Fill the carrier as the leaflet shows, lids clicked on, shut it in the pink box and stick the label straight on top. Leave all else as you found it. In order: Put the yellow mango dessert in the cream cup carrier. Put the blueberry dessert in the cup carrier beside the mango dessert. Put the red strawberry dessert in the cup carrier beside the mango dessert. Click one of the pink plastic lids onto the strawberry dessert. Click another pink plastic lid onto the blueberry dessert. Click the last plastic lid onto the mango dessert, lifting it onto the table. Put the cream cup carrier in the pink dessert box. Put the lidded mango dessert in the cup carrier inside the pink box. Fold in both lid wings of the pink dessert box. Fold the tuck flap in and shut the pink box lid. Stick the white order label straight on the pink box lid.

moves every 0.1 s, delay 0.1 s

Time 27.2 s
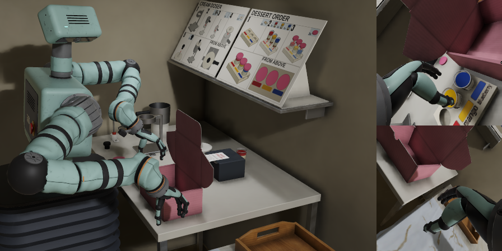C519 R490670543500600500577500564064t512501605i518577605m503577605e416610485 L470670652504600499401504488060t512497605i518425606m503424605e436604722

L525498533501503496500e476492522
L531494528500503496500e482491515
L535492524500502496500e489491509
L536492521500502496500e494492505
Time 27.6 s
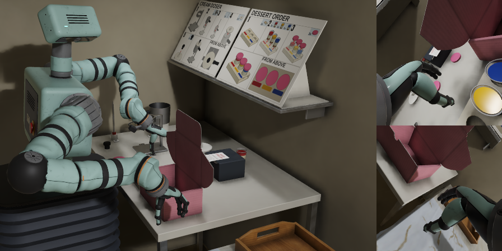C519 R490670543500600500577500564064t512501605i518577605m503577605e416610485 L482669666510599500401510493060t512497605i518425606m503424605e428601730

L538491519500502496500
L539492517500502497500
L539492515500502497500
L539492513500502496500
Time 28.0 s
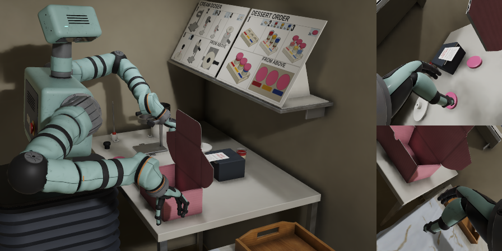C519 R490670543500600500577500564064t512501605i518577605m503577605e416610485 L500666674514599500401514496060t512497605i518425606m503424605e429598729

L540493512500502496500e512498490
L541494512500502497500e515498487
L541495511500502497500e515501486
L540497510500502496500e516503484
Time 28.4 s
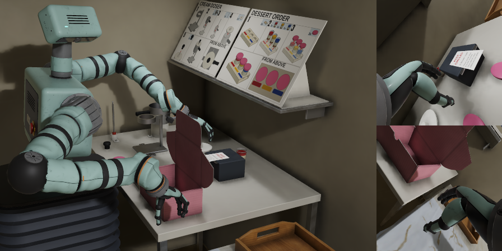C519 R490670543500600500577500564064t512501605i518577605m503577605e416610485 L519664680518598500402518500060t512497605i518425606m503424605e435598723

L541499509500502496500
L541500509499501497500
L541503509500501497500
L541506508500502496500
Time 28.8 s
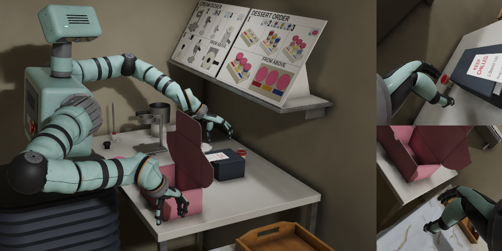C519 R490670543500600500577500564064t512501605i518577605m503577605e416610485 L538664685522597499403522502060t512497605i518425606m503424605e444600713

L540508508500502496500
L537508507501502496500
L523505504
hold
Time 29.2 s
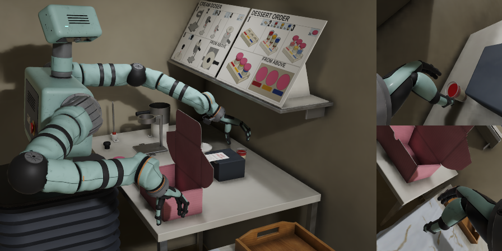C519 R491670543500600500577500564064t512501605i518577605m503577605e416610485 L555668688527596498404527506060t512497605i518425606m503424605e452610699

L499500500
L498499500
hold
L499500499t501499500i500501500m500502500
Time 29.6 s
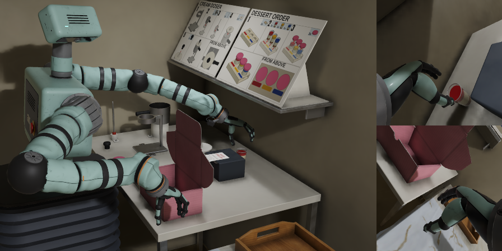C519 R490670543500600500577500564064t512501605i518577605m503577605e416610485 L556669689527596499404527506060t512497605i518425606m503424605e452611698

L498507499t501496500i500503500m500505500
L496515498
L496517498t500496500i500503500m500505500
L498516500t500496500i500504500m500505500
